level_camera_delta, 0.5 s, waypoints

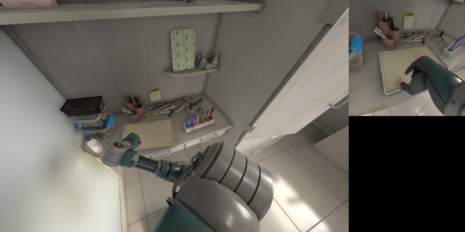R -254 591 332, -36 91 22, 52 -1 86, 14, tips 15 26 124, 15 68 126, 6 43 74, -10 40 66, -21 39 59. Base. Head -53 47. Camera 658, 0 74 68, 100 0 0

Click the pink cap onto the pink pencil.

R492527505500500500499t500501500i500498500m500500500r500500500l500500500 B500500500
